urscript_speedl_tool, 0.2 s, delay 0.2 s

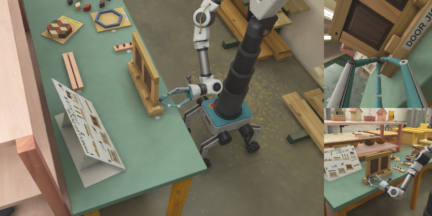R 83 1301 1012, -93 -5 -37, -4 100 -2, 8, tips 0 -8 201, 10 8 201, -9 7 201. Base. Camera 1374, 5 80 59, 100 -6 0

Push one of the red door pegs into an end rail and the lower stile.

speedl(in_tool([0.003, 0.002, 0.020, -0.12, 0.04, 0.00]), a=5)
rq_move(255)
set_thumb([0.000, 0.000, 0.000])
set_index([0.000, 0.000, 0.000])
set_middle([0.000, 0.000, 0.000])
set_base([0.000, 0.000, 0.00])
